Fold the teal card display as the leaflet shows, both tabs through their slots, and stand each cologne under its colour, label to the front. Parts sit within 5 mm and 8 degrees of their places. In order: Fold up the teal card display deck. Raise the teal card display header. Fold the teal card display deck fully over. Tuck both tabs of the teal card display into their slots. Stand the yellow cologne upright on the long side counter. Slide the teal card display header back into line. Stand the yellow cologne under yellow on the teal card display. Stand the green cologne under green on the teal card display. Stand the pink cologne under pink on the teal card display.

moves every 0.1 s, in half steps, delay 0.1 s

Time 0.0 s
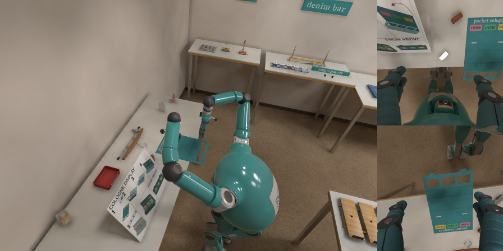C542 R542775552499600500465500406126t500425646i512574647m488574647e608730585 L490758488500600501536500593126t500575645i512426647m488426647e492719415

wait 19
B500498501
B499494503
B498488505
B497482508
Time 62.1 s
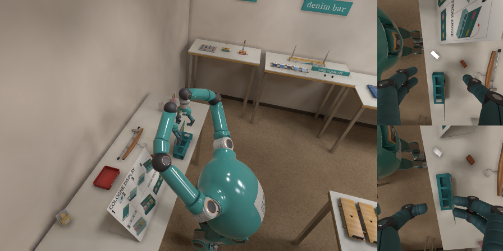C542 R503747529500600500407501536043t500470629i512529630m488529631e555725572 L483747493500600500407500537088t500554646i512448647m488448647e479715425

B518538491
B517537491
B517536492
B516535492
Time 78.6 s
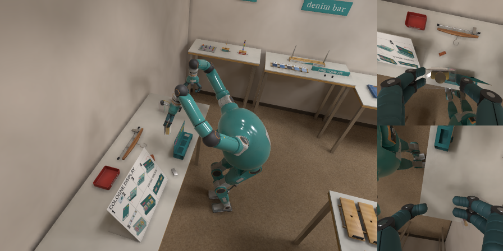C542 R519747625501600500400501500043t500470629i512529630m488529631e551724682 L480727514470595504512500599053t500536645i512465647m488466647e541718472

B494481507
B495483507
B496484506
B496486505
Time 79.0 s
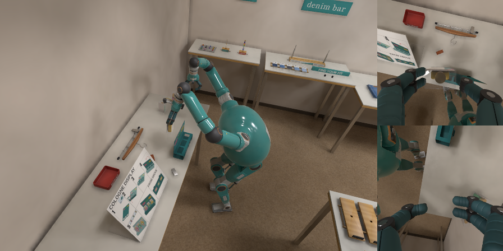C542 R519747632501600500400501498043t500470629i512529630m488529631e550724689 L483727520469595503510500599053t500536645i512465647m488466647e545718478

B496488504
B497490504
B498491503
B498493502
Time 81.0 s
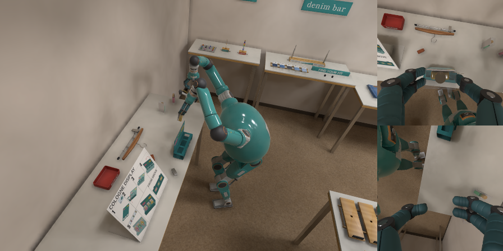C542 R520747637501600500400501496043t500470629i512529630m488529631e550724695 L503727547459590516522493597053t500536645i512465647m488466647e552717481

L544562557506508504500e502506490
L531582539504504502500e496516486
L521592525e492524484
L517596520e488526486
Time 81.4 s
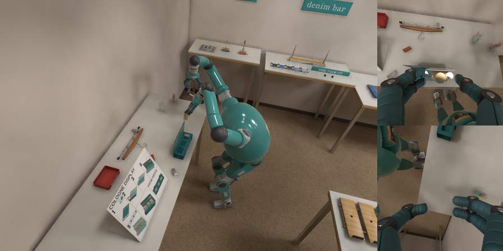C542 R520747637501600500400501496043t500470629i512529630m488529631e550724695 L512739560456587522529490595053t500536645i512465647m488466647e552719480

L517598520e486524490
L515596520e484520496
L515596518
L515592518
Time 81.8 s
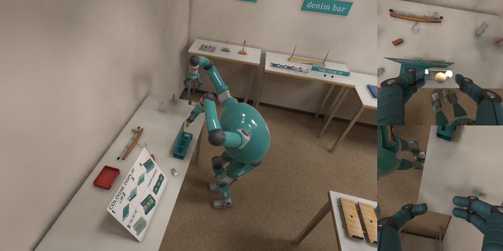C542 R520747637501600500400501496043t500470629i512529630m488529631e550725695 L516761564456587523529490595053t500536645i512465647m488466647e549724478

L510586516
L494572512
L480554511e478520509
L484540506e486512508
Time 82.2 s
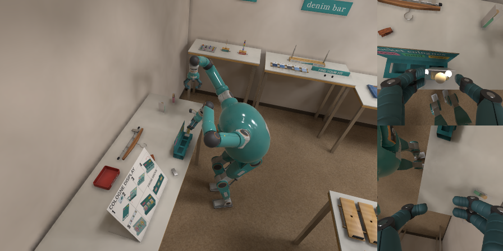C542 R520747637501600500400501496043t500470629i512529630m488529631e550724695 L517779568456587523529490595053t500536645i512465647m488466647e543729480

L494526502
L500514500
hold
hold
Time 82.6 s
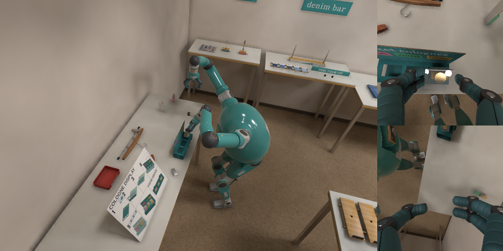C542 R520747637501600500400501496043t500470629i512529630m488529631e550724695 L515786569456587523529490595053t500536645i512465647m488466647e541731481

hold
hold
L496496492
L492498486500502500500
L494502488
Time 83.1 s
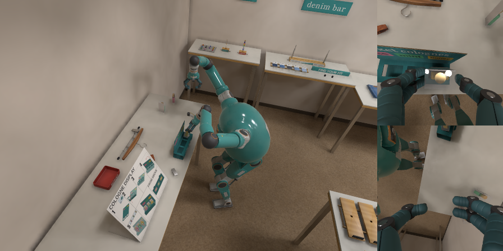C542 R520747637501600500400501496043t500470629i512529630m488529631e550724695 L514786568456587523529490595053t500536645i512465647m488466647e541731480

L498506494
hold
L500502500
hold
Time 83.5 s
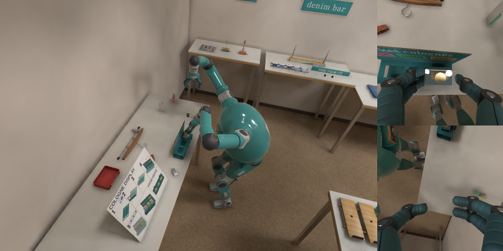C542 R520747637501600500400501496043t500470629i512529630m488529631e550724695 L513787567456587523530490595053t500536645i512465647m488466647e542733478

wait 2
L500504500
L500510500
L502514498
L504512496500500498500
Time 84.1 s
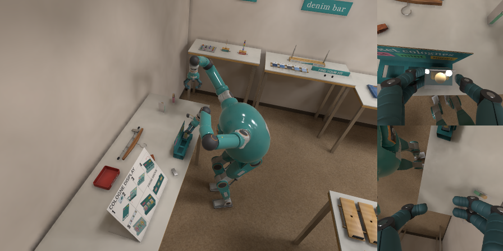C542 R520747637501600500400501496043t500470629i512529630m488529631e550724695 L513788567456587523530490595053t500536645i512465647m488466647e542733478

L500512498496500496500
L494516504492500492500
L486518508488500488500
L484518512486500486500
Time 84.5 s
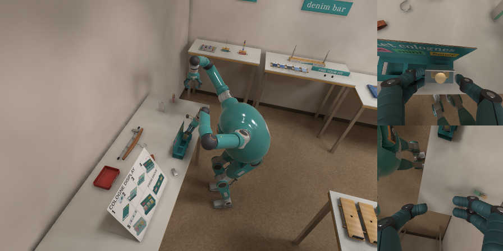C542 R520747637500600500400500496043t500470629i512529630m488529631e550724695 L513791567460589520529492595053t500536645i512466647m488466647e540734480

L482520515486502484500
L484522514486502484500
L488526510490500488500
L494528506
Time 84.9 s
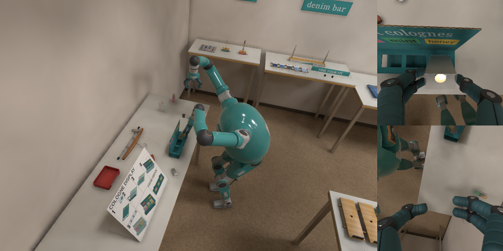C542 R520747637501600500400501496043t500470629i512529630m488529631e550724695 L510795570469595511530499595053t500536645i512465647m488466647e535734488

L498530500e492510508
L500528500e496504504
L500518500e496506502
Le498502502
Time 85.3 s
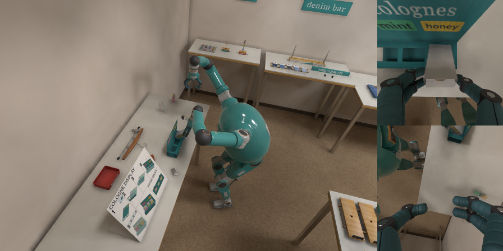C542 R520747637501600500400501496043t500470629i512529630m488529631e550724695 L510800570470595510530500596053t500536645i512465646m488466647e533736490

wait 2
L498502500t500492499i500506499m500507498
Lt500497500i500502500m500502500
Lt500501500i500499500m500499500
L498502500t500502500i500498500m500498500
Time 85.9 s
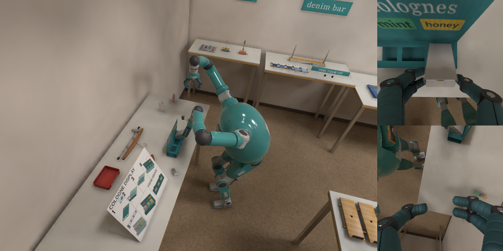C542 R520747637501600500400501496043t500470629i512529630m488529631e550724695 L510800570470595510530499596055t500537645i512465646m488465647e533736490

Lt500503500i500497500m500497500
hold
Lm500497500
hold
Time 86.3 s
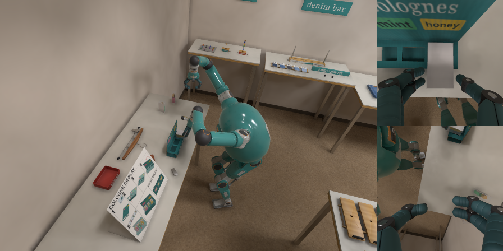C542 R520747637501600500400501496043t500470629i512529630m488529631e550724695 L510800570470595510529500596060t500540645i512462646m488463647e533736490

hold
hold
hold
hold
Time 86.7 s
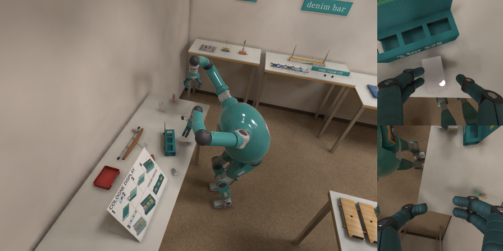C542 R520747637501600500400501496043t500470629i512529630m488529631e550724695 L510800570470595510530500596061t500540645i512462646m488461647e533736490

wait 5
L506504496500494504500t500502500i500497500m500498500
L514510494502488510500t500511500i500489500m500489500
L518512491504486516500t500512500i500488500m500488500
L522514489505484518500
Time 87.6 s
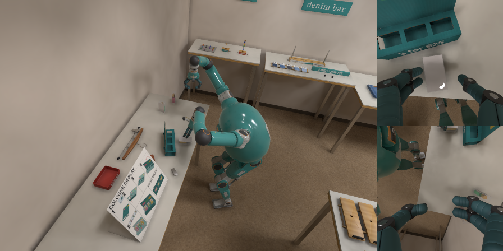C542 R520747637501600500400501496043t500470629i512529630m488529631e550724695 L512801569465593509524500597073t500546646i512456647m488455647e533736490

L522516487503482518500
L522518487501482518500t500498500i500501500
L518522489500484516500t500493500i500504500m500503500
L512526492500486514500t500497500i500502500m500502500
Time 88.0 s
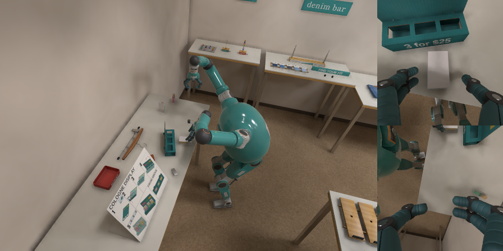C542 R520747637501600500400501496043t500470629i512529630m488529631e550724695 L516805567452587505511500599083t500550645i512451647m488449647e533735491

L502530496500492508500t500497500i500502500
L494534498t500494500i500505500m500504500
L488536500500498500500t500489500i500508500m500508500
L488534500t500503500i500499500m500501500e490516508
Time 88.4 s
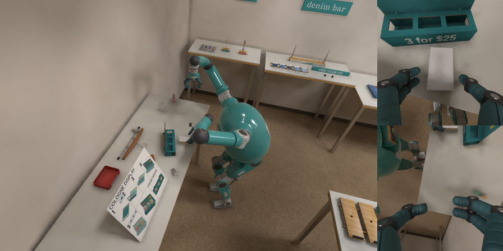C542 R520747637501600500400501496043t500470629i512529630m488529631e550724695 L516812566447585503506500600073t500544646i512455647m488453647e530738494

L490530500i500496500e492514504
L492524502
L496514500
L498504500
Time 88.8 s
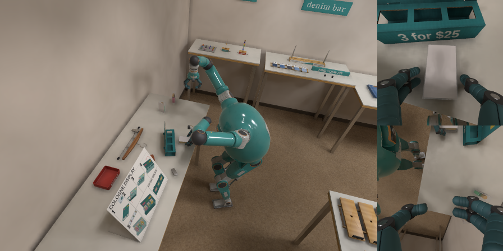C542 R520747637501600500400501496043t500470629i512529630m488529631e550725695 L514818566447585503506500600077t500548646i512453647m488453647e527742496

hold
L500500500t500495500i500504500m500503500
Lt500494500i500505500m500504500
Li500505500m500504500
Lt500496500i500505500m500504500
Lt500496500i500505500m500504500
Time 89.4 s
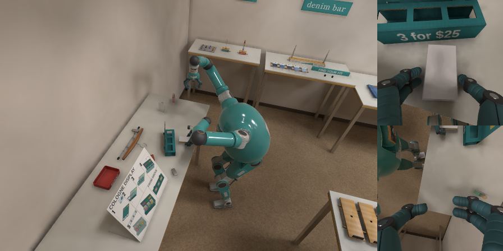C542 R520747637501600500400501496043t500470629i512529630m488529631e550725695 L514818566447585503506500600069t500543646i512457647m488456647e527743496

Lt500495500i500505500m500505500
Lt500495500i500505500m500505500
Lt500495500i500505500m500505500
Lt500495500i500505500m500505500
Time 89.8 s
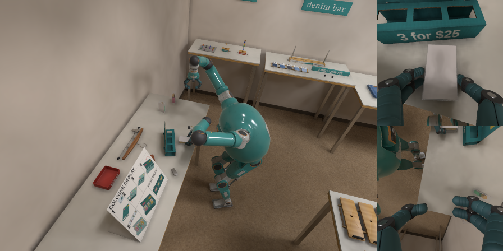C542 R520747637501600500400501496043t500470629i512529630m488529631e550725695 L514818566447585503506500600059t500538646i512463647m488461647e527743496

Lt500501500i500501500m500505500
Lt500499500m500501500
Lt500494499i500504499m500503499
Lt500489498i500507499m500506499
Lt500487498i500509499m500508499
Lt500488498
Lt500488498i500510499m500509499
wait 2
L500486500
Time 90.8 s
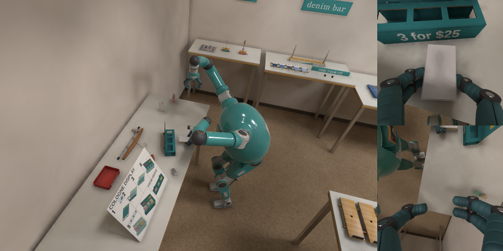C542 R520747637501600500400501496043t500470629i512529630m488529631e550725695 L514818566447585503506500600053t500535645i512465647m488465647e527743496

L500470500
L500456502
L500450506500496494500
L498456516499486482500
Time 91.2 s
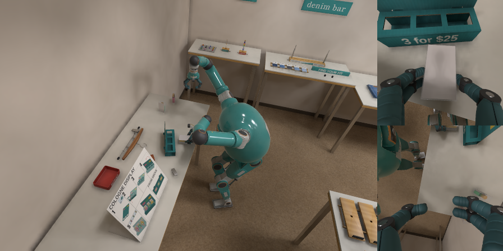C542 R520747637501600500400501496043t500470629i512529630m488529631e550725695 L514812566447585503506500600053t500535645i512465647m488465647e529739495

L497470526501476470500
L499484532503470464500
L499488534505468462500e487502536
L499490534507470462500e487508528
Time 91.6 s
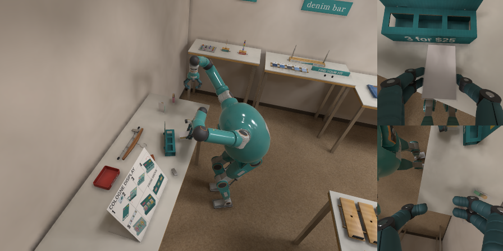C542 R520747637501600500400501496043t500470629i512529630m488529631e550725695 L514806571465594497490500599053t500535645i512465647m488465647e529736499

L499492534509470462500e487514524
L501494532511470462500
L499492532513470464500
L499492530515468466500
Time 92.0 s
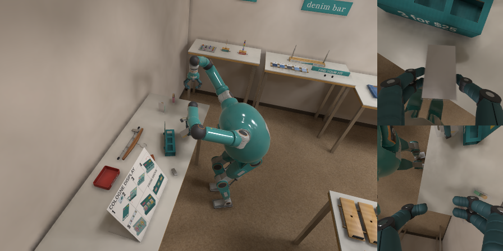C542 R520747637501600500400501496043t500470629i512529630m488529631e550725695 L515804578495600498467500595053t500535645i512465647m488465647e526739504

L501494530517468465500
L501494530521470467500
L499494530523470467500
L499494528523470469500
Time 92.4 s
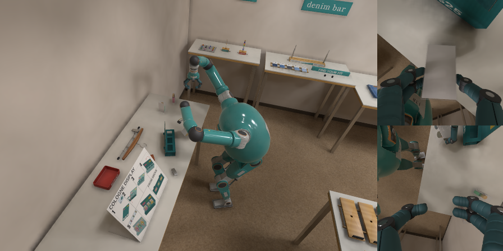C542 R520747637501600500400501496043t500470629i512529630m488529631e550725695 L515803585521597513446500584053t500535645i512465647m488465647e523745505

L501494528525470469500
L503494528527470471500
L503496528529468473500
L505496528529468475500
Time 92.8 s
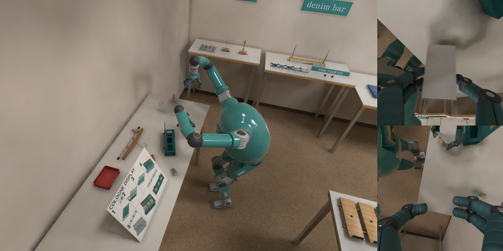C542 R520747637501600500400501496043t500470629i512529630m488529631e550725695 L516801592536585537428500570053t500535645i512465647m488465647e522754500

L505496528531470475500
L505496528533470479500
L505500528533470481500
L505512522526478485500
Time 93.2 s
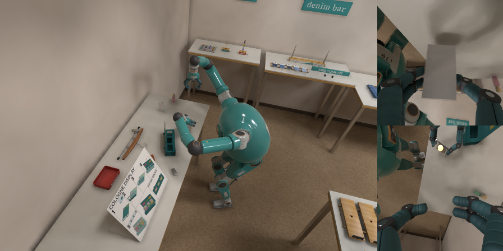C542 R520747637501600500400501496043t500470629i512529630m488529631e550725695 L517800599538566564414500551053t500535645i512465647m488465647e524764492

L504526514518486489500
L502528506510492496500
L500526502
L500516500
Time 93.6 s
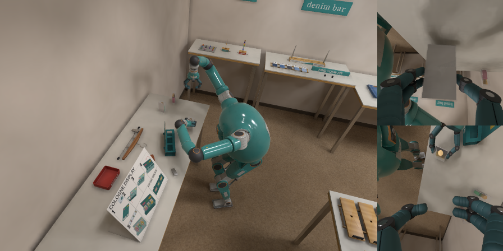C542 R520747637501600500400501496043t500470629i512529630m488529631e550725695 L517804602534553578408500540053t500535645i512465647m488465647e526773487

hold
hold
hold
L500504500
L500510500
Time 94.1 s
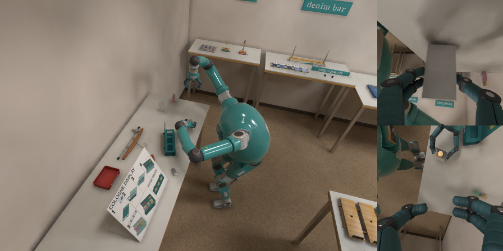C542 R520747637501600500400501496043t500470629i512529630m488529631e550725695 L517806602534553578408500540053t500535645i512465647m488465647e526774487

L500512500e500500500
L500510500
hold
hold
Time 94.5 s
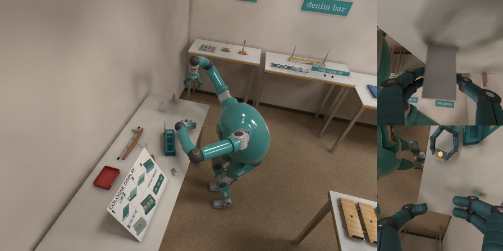C542 R520747637501600500400501496043t500470629i512529630m488529631e550725695 L517808602534553578408500540053t500535645i512465647m488465647e526774487

hold
Lt500494499i500505499m500505499
Lt500501500i500501500m500501500
Lt500502500i500499500m500499500
Lt500503500i500497500m500497500
Lt500503500i500496500m500496500
L498502500t500508500i500492500m500492500
Lt500510500i500490500m500490500
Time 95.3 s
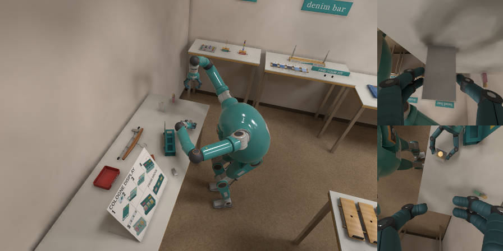C542 R520747637501600500400501496043t500470629i512529630m488529631e550725695 L517809602534553578408500540059t500539645i512462647m488462647e526775487

hold
hold
hold
hold
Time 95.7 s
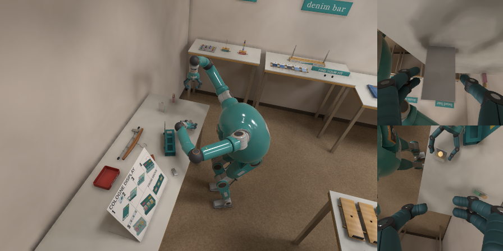C542 R520747637501600500400501496043t500470629i512529630m488529631e550725695 L517809602534553578408500540078t500548645i512453647m488452647e526775487

hold
L500488496
L498474490
L494458486
L492450484
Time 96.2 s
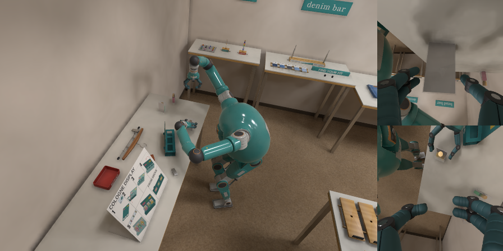C542 R520747637501600500400501496043t500470629i512529630m488529631e550725695 L517805601534553578408500540079t500548645i512452647m488452647e526773486

L491446482
L489444478496498502500t500495500i500504500m500503500
L481442471482494507500t500487500i500512500m500511500
L473440465468488513500m500511500
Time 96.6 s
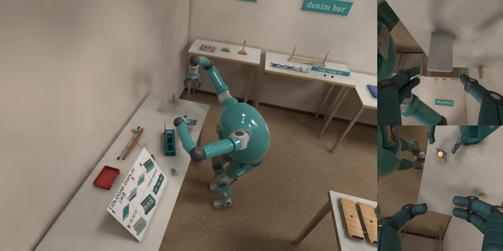C542 R520747637501600500400501496043t500470629i512529630m488529631e550725695 L514793596532556577408500539074t500546646i512454647m488454647e527767484

L469442463456484515500t500499500i500501500m500501500
L463444459450480515500t500496499i500504499m500504499
L455452457450480515500t500497500i500504500m500504500
L449462455452480513500t500489500i500512500m500512500
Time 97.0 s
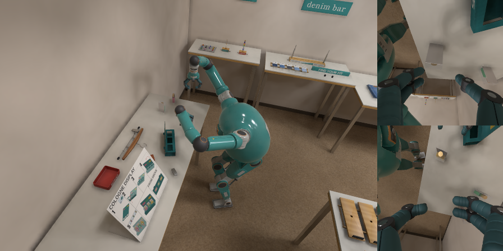C542 R520747637501600500400501496043t500470629i512529630m488529631e550725695 L506781587516580557404500526058t500537645i512462646m488462647e530746486

L443474458458480509500t500499500i500501500m500501500e507440542
L439482458466482507500t500495499i500504499m500504499e503456540
L437490460470484505500t500497500i500504500m500504500
L437494462472484503500t500496500
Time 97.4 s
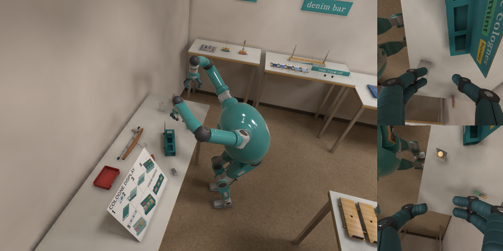C542 R520747637501600500400501496043t500470629i512529630m488529631e550724695 L494776577504594533401500513046t500531645i512469646m488468646e532733495

L437494462472482503500t500497500i500504500m500504500
L437496462472482503500i500502500m500502500
L437496464474484503500t500494499i500505499m500505499
L439496464474486501500t500499500i500501500m500502500
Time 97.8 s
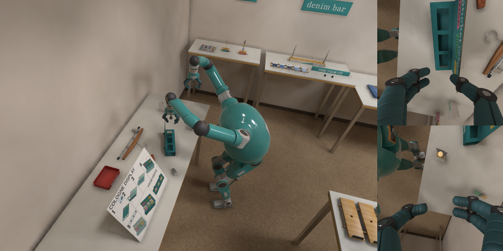C542 R520747637501600500400501496043t500470629i512529630m488529631e550725695 L480775568500599513400500499038t500527645i512473646m488472647e530730504

L453496471480488501500t500495499i500504499m500505499
L469498481486492500500t500502501i500499501m500500501
L484498490
L494498498498498500500
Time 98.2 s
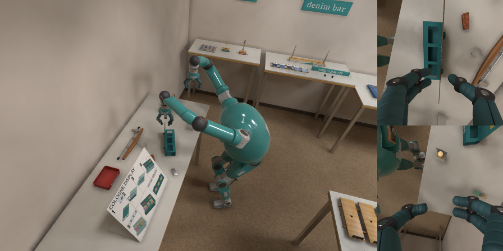C542 R520747637501600500400501496043t500470629i512529630m488529631e550725695 L471775562501600500400501492033t500525645i512475646m488475647e528731514

L500500500m500499500
Lt500501500
hold
hold
L500512500t500495500i500506500m500506500
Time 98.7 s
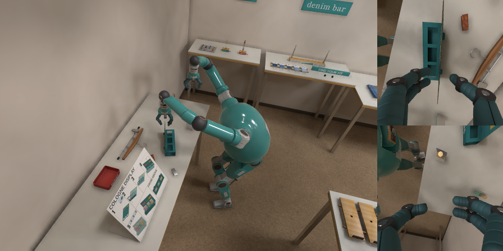C542 R520747637501600500400501496043t500470629i512529630m488529631e550725695 L471775562501600500400501491036t500527646i512474647m488474647e528731515

L502524498
L502532496t500495500m500506500
L500534496t500497499i500503499m500503499
L502534496t500493498i500506498m500505498
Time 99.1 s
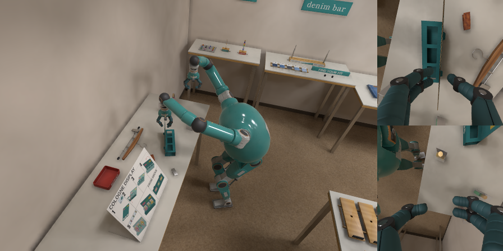C542 R520747637501600500400501496043t500470629i512529630m488529631e550725695 L471780562500600500400500491025t500522645i512479647m488480647e527732513

L502526498t500499500i500501500m500501500
L502514498500502500500m500499501
hold
L500500500
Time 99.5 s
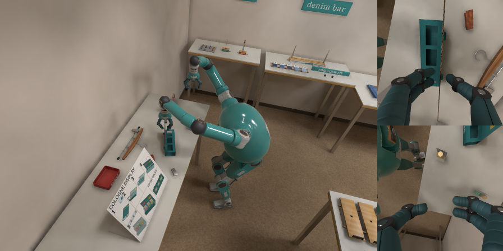C542 R520747637501600500400501496043t500470629i512529630m488529631e550725695 L471785561500600500400500492021t500520645i512481647m488481647e527734511

Lt500497500i500504500m500504500
Lt500496500i500505500m500506500
Lt500496500i500505500
Lt500496500i500505500m500506500
Lt500496501i500505500m500506500
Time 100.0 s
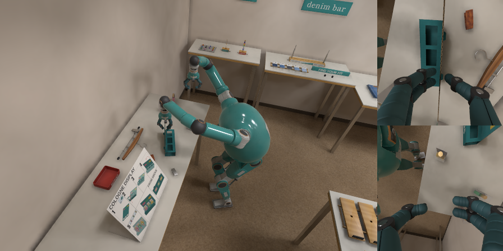C542 R520747637501600500400501496043t500470629i512529630m488529631e550725695 L471785561500600500400500492014t500517645i512485647m488485647e527734511

Lt500496501i500505500m500506500
Lt500495500i500505500m500506500
Lt500494500i500506500m500506500
Lt500494500i500505500
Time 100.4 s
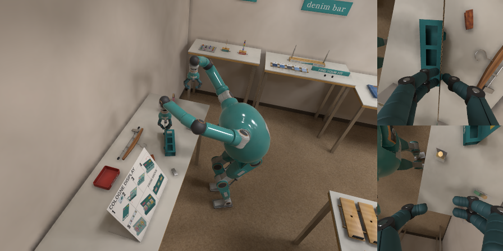C542 R520747637501600500400501496043t500470629i512529630m488529631e550725695 L471785561500600500400500492003t500512646i512491647m488492647e527734511

Lt500498499i500502499m500503499
Lt500493496i500505497m500506496
Lt500489494i500508496m500510495
Lt500487493i500509495m500510495
